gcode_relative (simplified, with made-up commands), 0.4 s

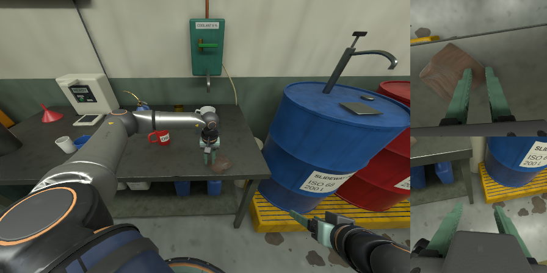R 399 -95 973, 56 24 -80, 35 -93 -3, 53. L 470 278 891, 0 -2 -100, -55 83 -2, 22. Camera 110 49 1397, 63 45 -64, 58 -82 0

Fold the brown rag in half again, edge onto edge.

T1 G91 G1 X32.7 Y74.7 Z-7.9 A10.9 B10.3 C-5.5 S42.8
T2 G91 G1 X29.1 Y-12.1 Z18.8 A0.0 B-0.1 C-15.1 S19.0
